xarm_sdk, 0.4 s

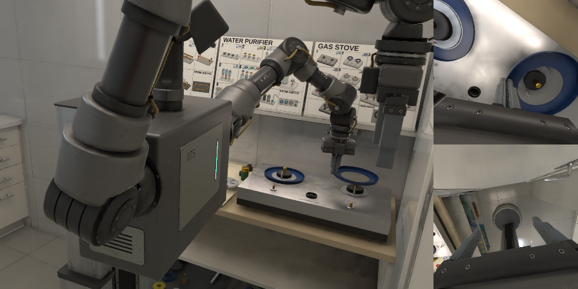R 450 -76 479, 0 0 -100, 0 -100 0, 110. L 380 686 159, 0 0 -100, 98 22 0, 3. Base. Camera 393 -643 631, -32 90 -30, 93 36 5
right.set_servo_cartesian([449.7, -75.9, 479.4, 180.0, 0.0, 0.0])
right.set_gripper_position(850)
left.set_servo_cartesian([379.9, 685.8, 158.6, -179.9, 0.1, 102.5])
left.set_gripper_position(23)
base.move(0.0, 0.0, 0.0)

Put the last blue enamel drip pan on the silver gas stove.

right.set_servo_cartesian([450.2, -76.2, 479.2, 180.0, 0.0, 0.0])
left.set_servo_cartesian([386.1, 682.8, 117.1, -180.8, 0.5, 102.5])
left.set_gripper_position(0)
base.move(0.1, 0.0, 0.0)
